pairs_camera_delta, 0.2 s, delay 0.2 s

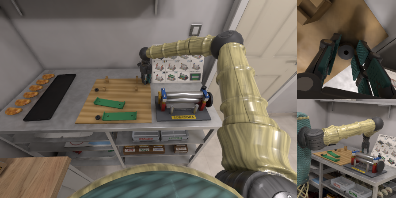R -19 -149 990, 1 70 71, 85 -38 36, 31. Base. Head -19 45. Camera 1492, 0 -70 -71

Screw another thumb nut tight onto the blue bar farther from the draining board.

position x=+0 y=-1 z=-2 grip=-14 | base forward=+0 left=+0 turn_left=+0.0
